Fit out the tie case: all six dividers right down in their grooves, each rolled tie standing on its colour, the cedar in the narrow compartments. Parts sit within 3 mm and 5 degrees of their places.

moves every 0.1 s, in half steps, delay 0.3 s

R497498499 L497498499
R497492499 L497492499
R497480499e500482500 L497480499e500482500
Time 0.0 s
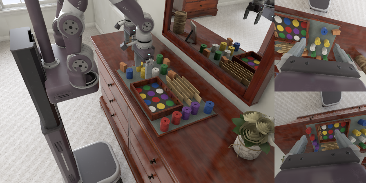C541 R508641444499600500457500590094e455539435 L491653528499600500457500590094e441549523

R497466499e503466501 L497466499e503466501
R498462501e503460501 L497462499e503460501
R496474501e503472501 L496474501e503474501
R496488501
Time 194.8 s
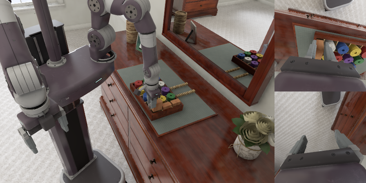C541 R435634344499600501565500576094e406532388 L521694443506600504458499591028e500570451

L498510501
L498508501
L498506501
hold
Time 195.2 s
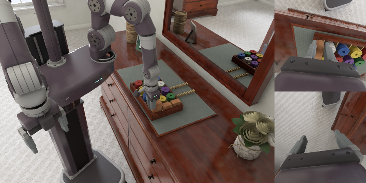C541 R435634344499600501565500576094e406532388 L521696443506600504458499591028e500572450

hold
hold
L498510501
L498522501
L498530501
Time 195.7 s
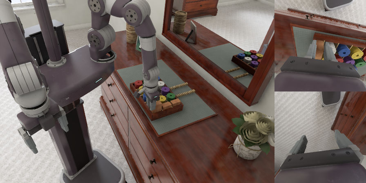C541 R435634344499600501565500576094e406532388 L521698443506600503458499591028e500574450

L501530502
L499524503
L498514501
L498506501
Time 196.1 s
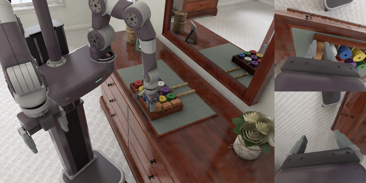C541 R435634344499600501565500576094e406532388 L521702443506600504458499591028e501577450

L498500501500502500510
L498500501500502500504
hold
hold
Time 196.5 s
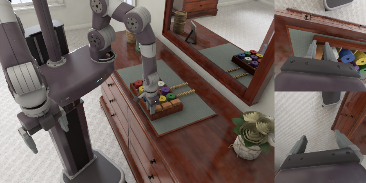C541 R435634344499600501565500576094e406532388 L521705443506600504458499591028e501581450

hold
hold
hold
hold
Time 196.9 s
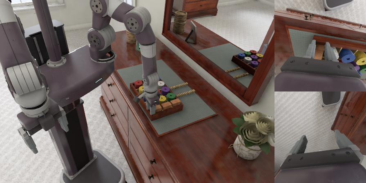C541 R435634344499600501565500576094e406532388 L521706443506600504459499591032e501581450

L498456501
L499418503500506500500
L500428522502536503500
L502464545506570505500
L504490558506596508500
L505500560504604509512
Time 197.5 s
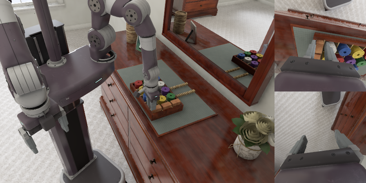C541 R435634344499600501565500576094e406532388 L521695443507600503463500593032e500573451

L502510549502590511500
L501518536500568507522
L500528522498538504500
L499530513497514502500
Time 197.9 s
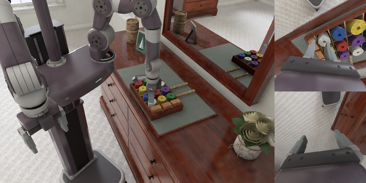C541 R435634344499600501565500576094e406532388 L522693454503600502527497596044e507568456

L499520506
hold
hold
hold
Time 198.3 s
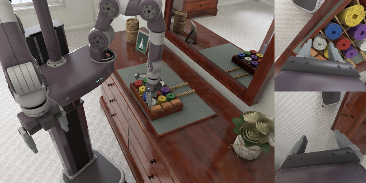C541 R435634344499600501565500576094e406532388 L522699458499600500549500587056e514572460

hold
L498506501
L498516501
L498520501
L498518501
